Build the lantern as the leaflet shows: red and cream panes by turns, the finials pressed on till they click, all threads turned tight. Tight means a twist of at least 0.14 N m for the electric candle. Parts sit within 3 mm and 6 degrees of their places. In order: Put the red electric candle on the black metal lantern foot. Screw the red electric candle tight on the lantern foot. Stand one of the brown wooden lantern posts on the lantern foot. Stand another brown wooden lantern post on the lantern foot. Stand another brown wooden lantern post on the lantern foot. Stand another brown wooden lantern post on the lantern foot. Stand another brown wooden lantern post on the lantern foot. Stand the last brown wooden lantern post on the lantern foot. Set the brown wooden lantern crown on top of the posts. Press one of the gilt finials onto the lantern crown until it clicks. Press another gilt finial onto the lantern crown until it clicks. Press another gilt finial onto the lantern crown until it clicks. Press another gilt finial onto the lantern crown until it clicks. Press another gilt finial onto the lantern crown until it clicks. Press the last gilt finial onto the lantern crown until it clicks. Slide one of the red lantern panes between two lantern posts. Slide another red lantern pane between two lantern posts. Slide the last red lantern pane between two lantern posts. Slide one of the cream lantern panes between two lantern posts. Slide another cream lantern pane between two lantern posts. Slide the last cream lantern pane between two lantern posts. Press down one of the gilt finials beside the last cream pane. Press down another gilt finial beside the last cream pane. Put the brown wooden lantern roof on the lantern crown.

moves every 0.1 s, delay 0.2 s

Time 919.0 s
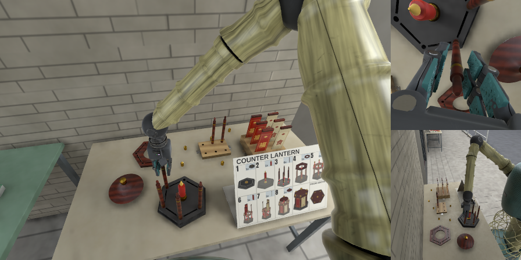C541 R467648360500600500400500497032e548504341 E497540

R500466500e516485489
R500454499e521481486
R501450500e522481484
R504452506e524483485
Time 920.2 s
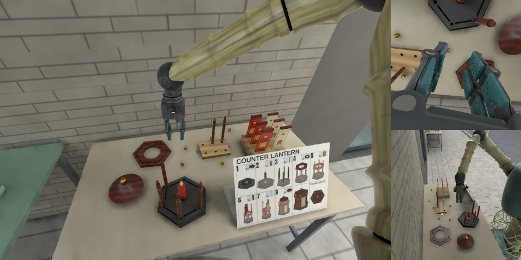C541 R485614382500600499400500497036e578497333 E497540

R532499542e518514506
R532500542e516515506
R532500542e515515506
R532499542e513515506
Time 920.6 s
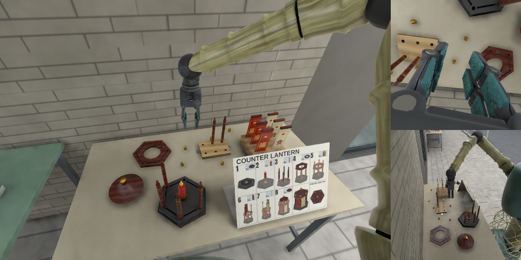C541 R500614400500600499400500497036e587504336 E497540

R532499541e511515507
R531499540e509515507
R530501540e507516508
R528507537e504518510
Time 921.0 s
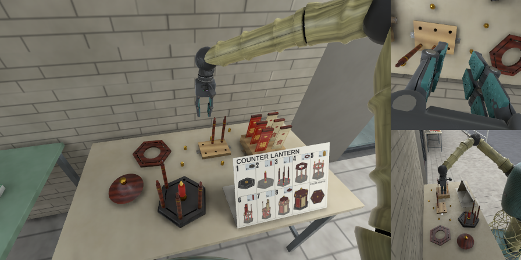C541 R516614421499600499400499497036e592511339 E497540

R524516531500501499500e501519511
R518526524e500520511
R512533516e500520511
R506531508
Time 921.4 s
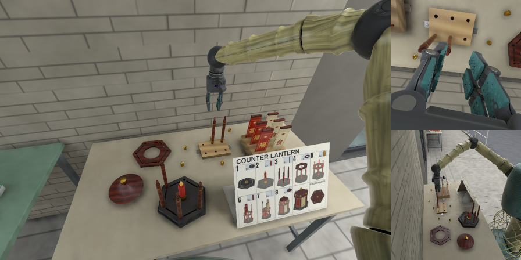C541 R526620432500600498400500498036e594520344 E497540

R501524502
R498512500
R498504499501500500500
R500500499
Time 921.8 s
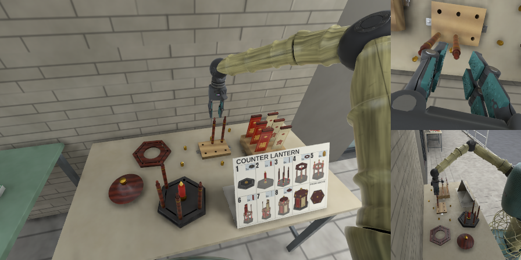C541 R527631435500600499400500498036e593526347 E497540

hold
hold
hold
R499513499
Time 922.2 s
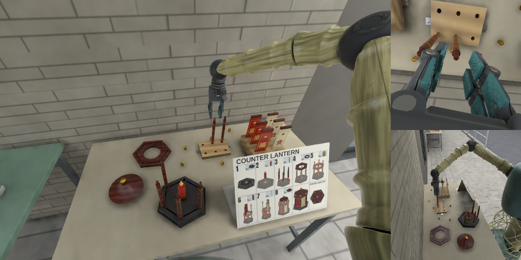C541 R527631435500600499400500498036e593525347 E497540

R499526499e499514506
R500533500e499518508
R500533501e497516508
R500528500e497514507
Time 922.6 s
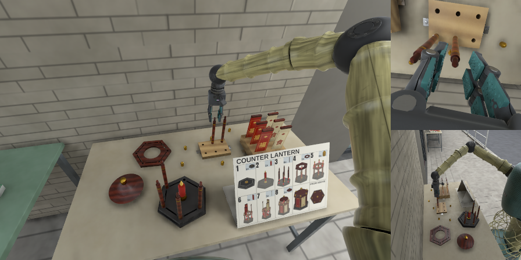C541 R527642434500600499400500498036e592530349 E497540

R499521499
R499511499
R500503500
hold
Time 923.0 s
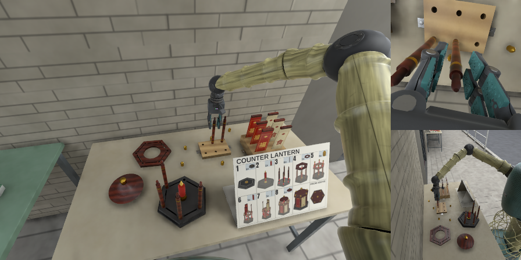C541 R527650434500600499400500498036e591535351 E497540

R500499500500500500464
hold
hold
hold
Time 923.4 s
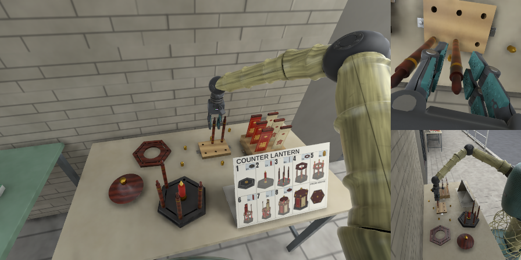C541 R527650434500600499400500498012e591535351 E497540

hold
hold
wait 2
R499489499
R499477499
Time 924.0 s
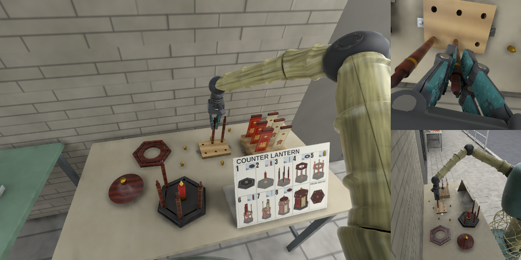C541 R527650434500600499400500498011e591535351 E497540

R499466497e505484492
R498461493e507481489
R496462485e508476486
R493467475e508474484
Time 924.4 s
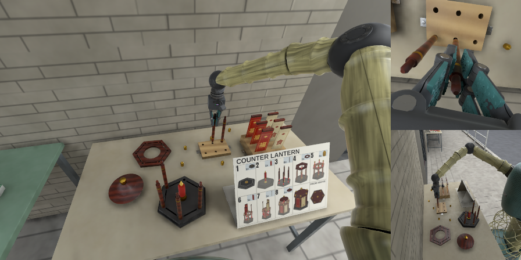C541 R527639434500600499400500498011e593527348 E497540

R490478464e509475484
R488488457e509478484
R488495453e508479484
R487498450e506480485
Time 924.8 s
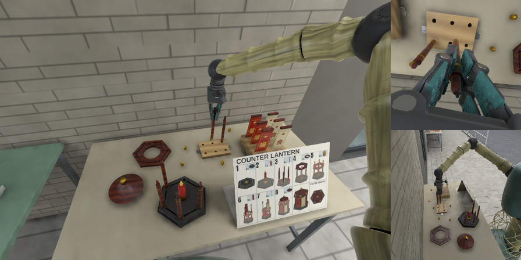C541 R523627419500600500400500498011e597516340 E497540

R485498448e504480485
R485497447e502481485
R485498447e501481486
R486498448e499482487
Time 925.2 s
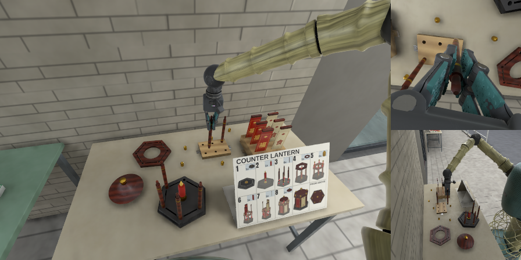C541 R517626399500600500400500498011e599507333 E497540

R486498448e497482487
R486500449e495484488
R487506453e492487492
R489513458e489491498
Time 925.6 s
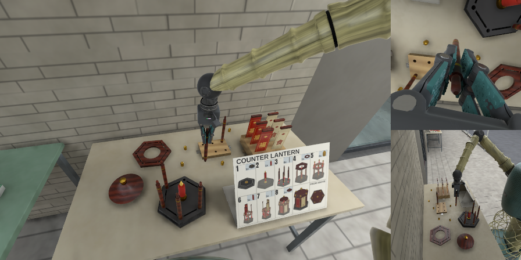C541 R511625376500600500400500498011e597498327 E497540

R491524468e485498506
R493532478e482505512
R496532487e485509513
R498525495e489509511
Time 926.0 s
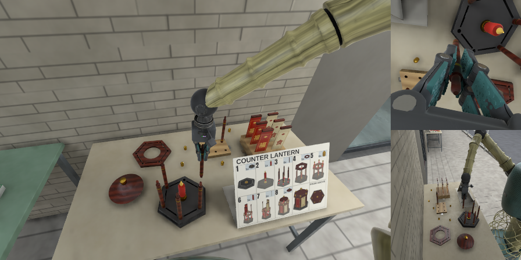C541 R506635359501600499400501498011e590497329 E497540

R500513499
hold
hold
R499500499
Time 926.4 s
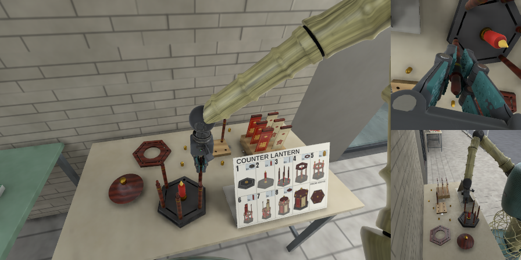C541 R506641358500600499400500498011e587499332 E497540

R499502500
R500508500
R500514500
R500516500
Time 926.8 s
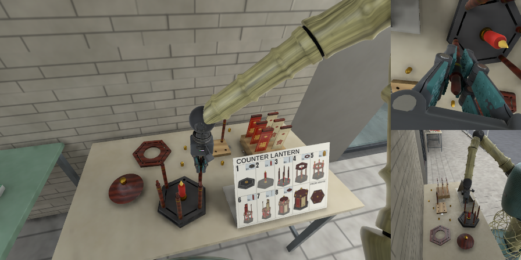C541 R506643358500600499400500498011e586500333 E497540

R500514500
R499508499e498505505
Re501503502
hold
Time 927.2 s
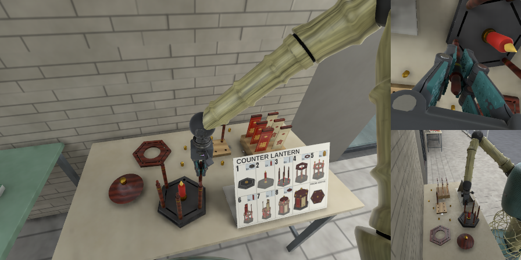C541 R506648358500600499400500498011e584502335 E497540

R500503500
hold
R500501500
R500500500500500500521
hold
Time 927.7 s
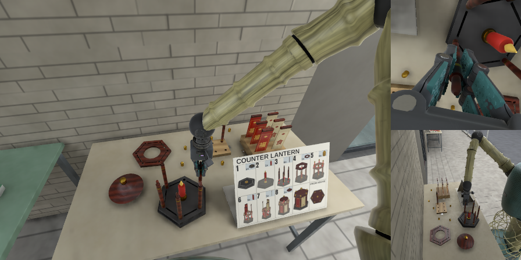C541 R506648358500600499400500498011e584502335 E497540

hold
hold
hold
hold
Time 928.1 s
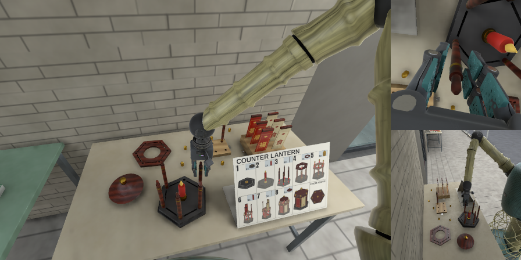C541 R506648358500600499400500498032e584502335 E497540

R500483500
R500465500e517485483
R500453499e522483478
R501449500e523483476
R503452508e522487479
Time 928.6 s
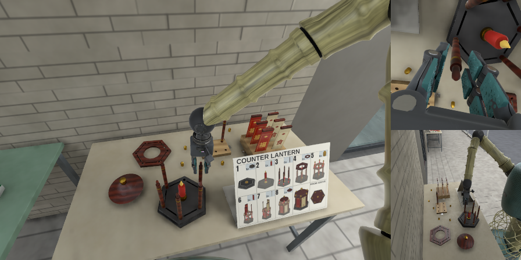C541 R506638358500600499400500498032e590496329 E497540

R506458517500500500504e521493484
R511470527e519501491
R515481535e516507498
R519490543e513512505
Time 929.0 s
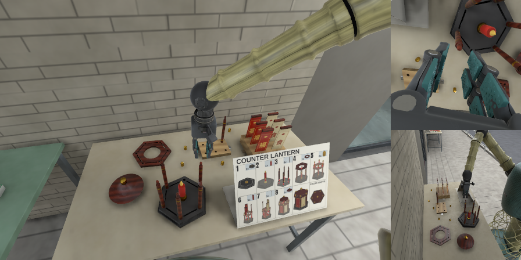C541 R508618363500600500400500498035e600493321 E497540

R521496549e511515509
R522500550e508517511
R522500551e505517512
R521499551e503516512
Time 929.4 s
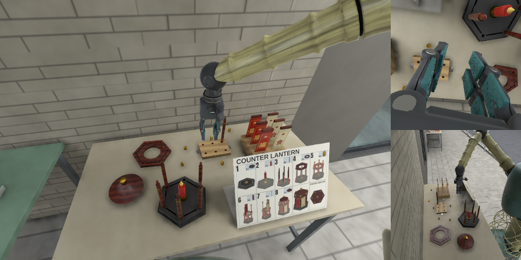C541 R518614384500600499400500498036e605500324 E497540

R521499550e501516512
R521499550e500517513
R521499550e498517514
R521500549e495517515
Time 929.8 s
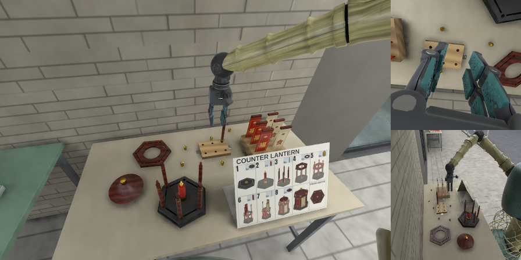C541 R528614407500600498400500498036e606508330 E497540

R520501548e494518515
R518506545e492520517
R516515539e492521517
R513526530e492522517
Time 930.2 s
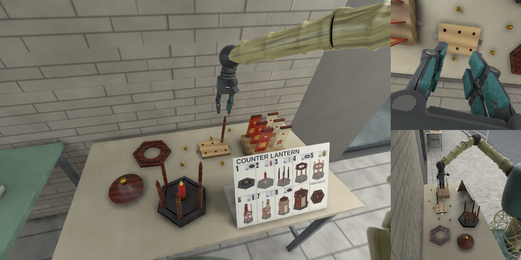C541 R537615428499600498400499498036e604516337 E497540

R508533521e494522515
R504532511
R500526503
R499514500
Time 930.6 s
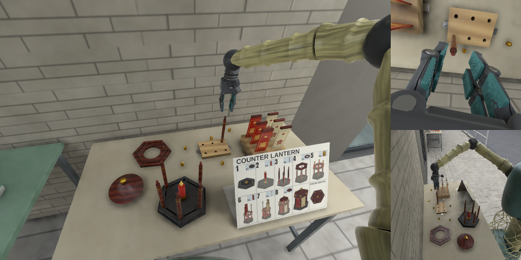C541 R542626437500600498400500498036e601525343 E497540

hold
hold
R499500499500501500500
hold
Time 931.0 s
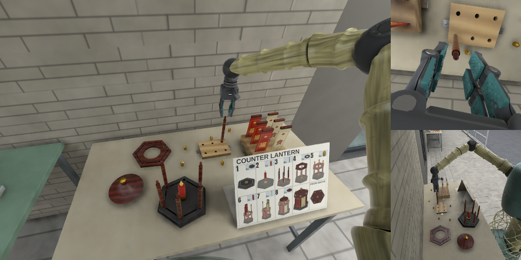C541 R542631437500600499400500498036e601527344 E497540

hold
R500513500
R500526500e500514506
R500534500e499517508
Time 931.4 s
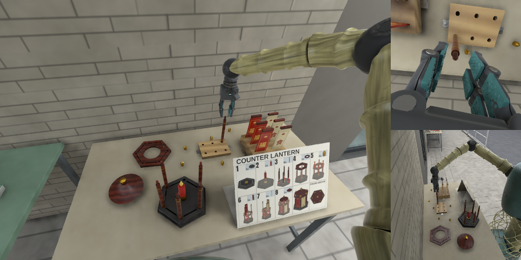C541 R542632437500600499400500499036e601527345 E497540

R501533500e498515507
R500528499e499514506
R499521499
R499511500
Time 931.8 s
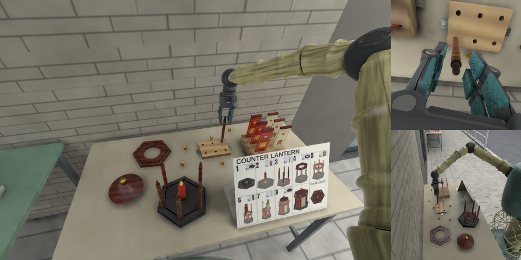C541 R542647437500600499400500499036e600534348 E497540

R500503500
hold
R500499499500500500464
hold
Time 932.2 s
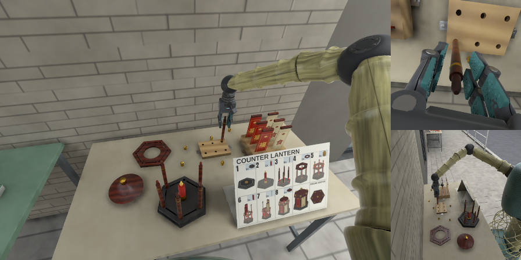C541 R542650437500600499400500499036e600536349 E497540

hold
hold
hold
hold
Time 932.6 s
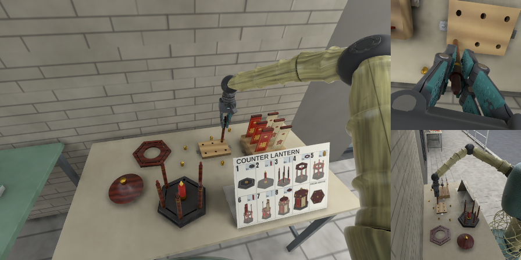C541 R542650437500600499400500499011e600536349 E497540

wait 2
R499489500
R499478499
R499467498
R497462495e505482490
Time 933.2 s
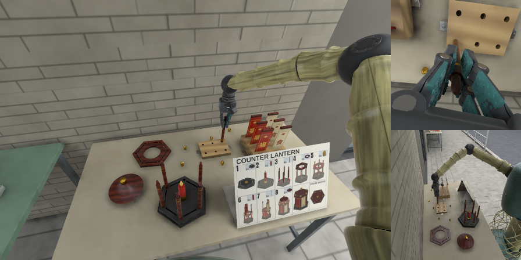C541 R542647437500600499400500499011e600533347 E497540

R491462489e504480489
R485468481e501478489
R478477474e499479490
R474487468e497481491
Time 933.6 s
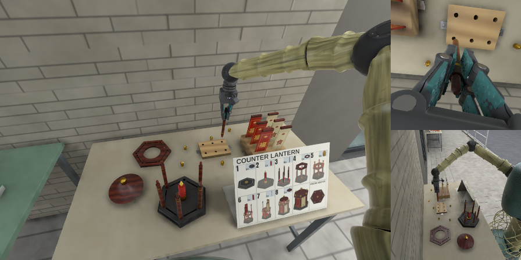C541 R539632434500600499400500499011e601524342 E497540

R470494464e495482492
R468497461e493483493
R468498459e491483493
R467498458e489483494
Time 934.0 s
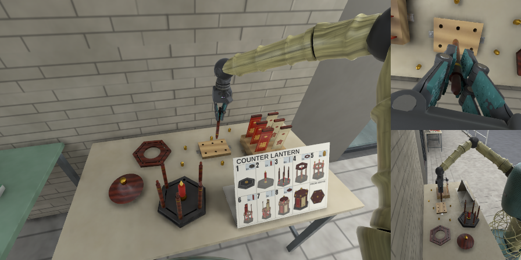C541 R526626417500600500400500499011e599515339 E497540

R467498459e488484495
R467498459e486485495
R467498459e484485495
R467498460e482485496
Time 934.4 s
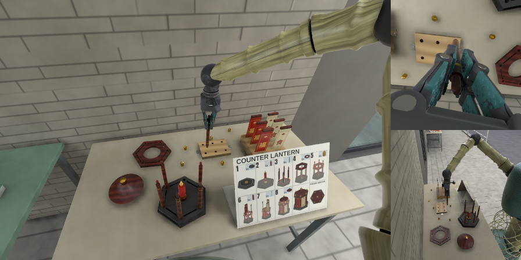C541 R511626399500600500400500499011e593508336 E497540

R467498459e481486496
R468500460e479487496
R471506464e478490499
R475514469e477496503
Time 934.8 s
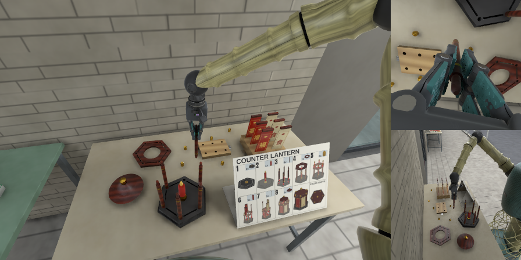C541 R498625384500600500400500499011e584500334 E497540

R480524476e477502508
R486532483e479508511
R493530491e484511511
R498523497e490510509
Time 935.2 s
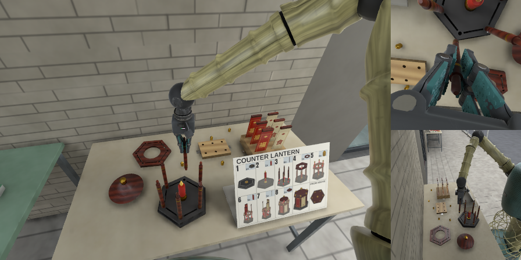C541 R488635371501600499400501499011e574501337 E497540

R500511500e496505505
R500504499e499502502
hold
hold
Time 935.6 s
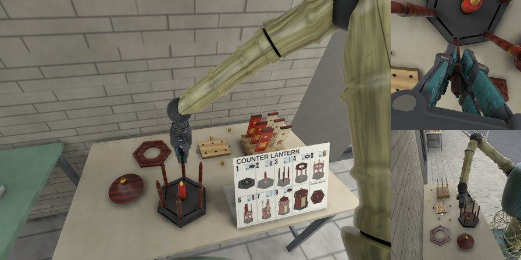C541 R487642370500600499400500499011e571504340 E497540

R500507501
R500514501
R500516500
R500514500
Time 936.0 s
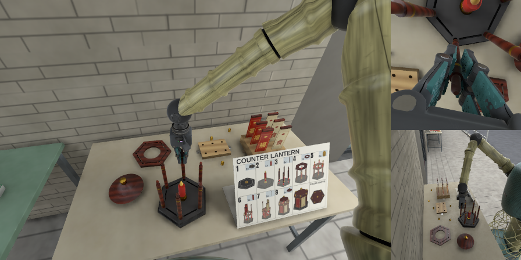C541 R487645370500600499400500499011e569505341 E497540

R500508499
hold
hold
hold
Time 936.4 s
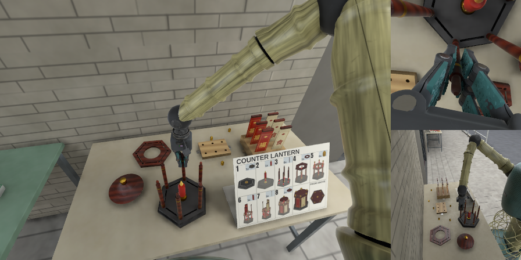C541 R487648370500600499400500499011e568506342 E497540

R500501500
R500500500500500500521
hold
hold
hold
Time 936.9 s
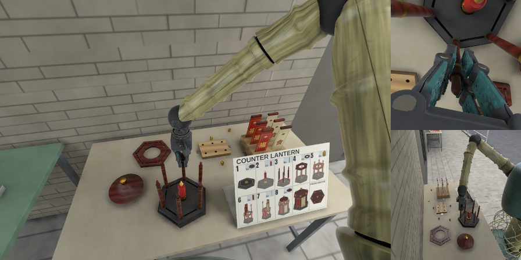C541 R487648370500600499400500499032e568506342 E497540

hold
R500499500
hold
hold
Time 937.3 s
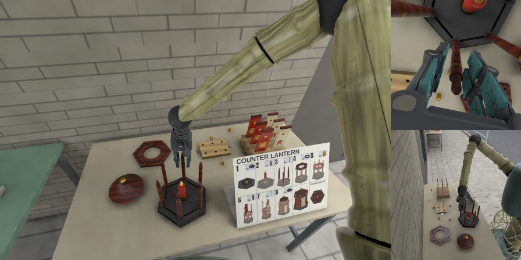C541 R487648370500600499400500499032e568506342 E497540

hold
R499484500e509495495
R499467500e515487488
R500457500500501500500e516482484
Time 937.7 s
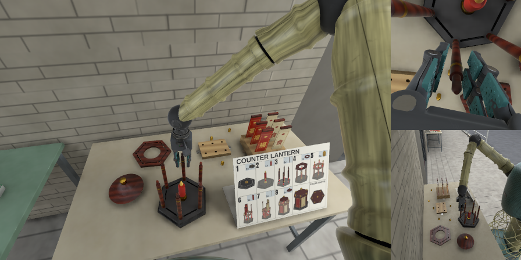C541 R487645370500600499400500499032e569505341 E497540

R498454502500502500540e514482484
R492458510500504500540e507486488
R486465518500505499540e497492494
R480476525500505499523
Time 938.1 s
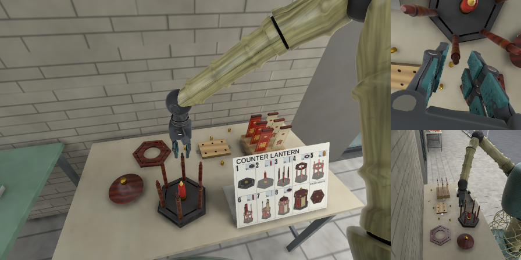C541 R486628371500600500400500501044e575498334 E497540

R475488531500506500500
R474504532500506500500
R476517530500506500500e473520519
R479530527500506500500e474526521
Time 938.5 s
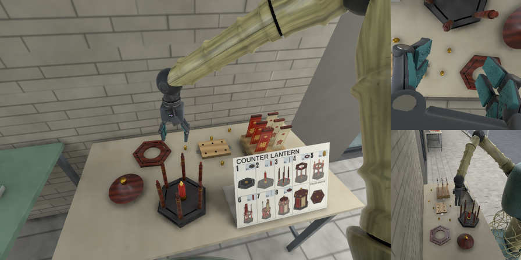C541 R477619383500600500401500510078e566499337 E497540

R482540525501506501500e473528521
R482545523501507501500e472530520
R482545522501507500500e471532519
R482546522501507500500
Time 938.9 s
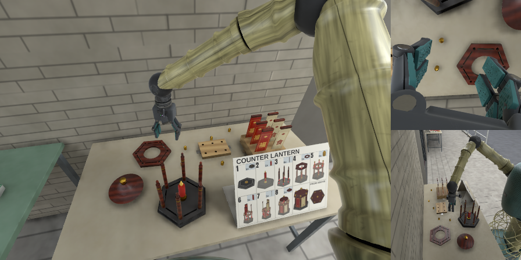C541 R467636396501600499402501521078e554512346 E497540

R482546523501507501500
R482546523501507501500e473538516
R483546522501507500500e474540514
R486544519501506500500e477537511
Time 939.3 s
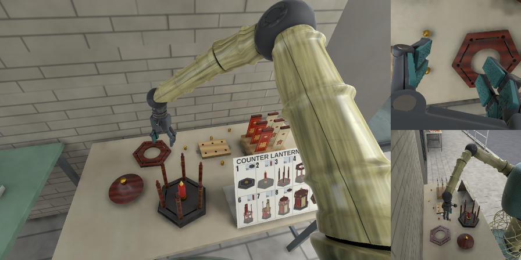C541 R460655406500600499405501531078e542528354 E497540

R489540514501506500500e481533509
R494532507
R498526502501502501500
R500515500
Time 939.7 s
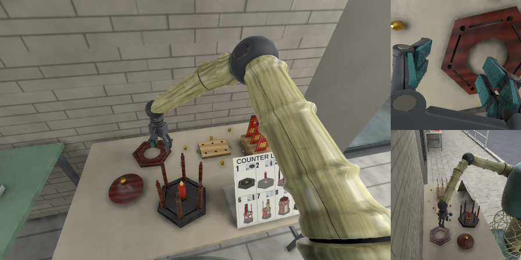C541 R455671412501600499408501539078e533543358 E497540

R500504500501500500500
hold
hold
hold
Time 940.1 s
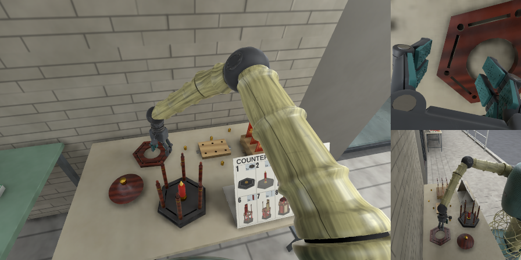C541 R455676413501600500408501539078e532545359 E497540

R501500500
R501500500
R501500500
hold
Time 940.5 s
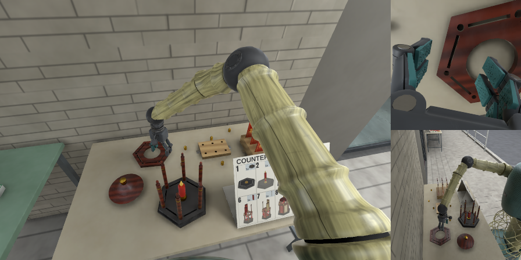C541 R455676413501600500408501539078e532544359 E497540

hold
hold
R499514500
R498527500500501500500
R498528500e495521504
